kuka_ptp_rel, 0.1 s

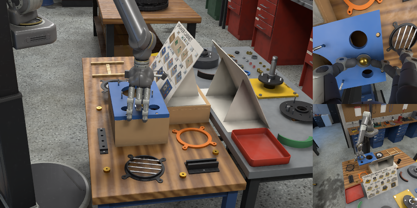R joints 57 50 -12 96 2 40 48, 295 -530 953, -2 -3 -100, -68 -73 4, 35, tips 0 -33 158, 30 98 174, 0 25 160, -30 99 174. Torso joints 918. Base. Camera -520 -1633 1694, 56 68 -47, 79 -61 5

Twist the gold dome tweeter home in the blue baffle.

GRIP(20.0)
SET_thumb({thumb_x 0.0, thumb_y -9.0, thumb_z 3.0})
SET_middle({middle_x 0.0, middle_y 16.0, middle_z 11.0})
SET_ring({ring_x 0.0, ring_y 1.3, ring_z 0.0})
